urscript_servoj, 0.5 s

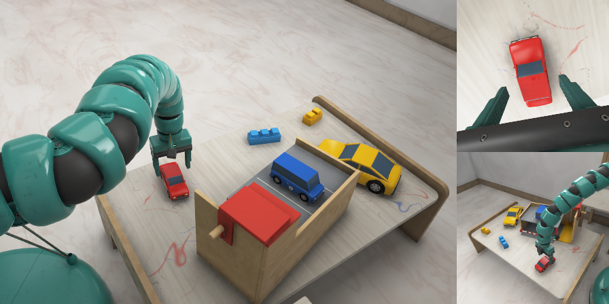R joints 5 31 -31 -9 4 -18 -26, 559 169 327, -1 0 -100, -99 17 1, 82. Torso joints 262. Camera 245 -577 1127, 42 61 -68, 84 -54 3
servoj([0.0916, 0.5410, -0.5336, -0.1643, 0.0611, -0.3151, -0.4618])
rq_move(65)
set_torso([0.262])

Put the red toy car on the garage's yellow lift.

servoj([-0.0502, 0.4996, -0.4187, -0.1681, -0.0750, -0.2839, -0.4656])
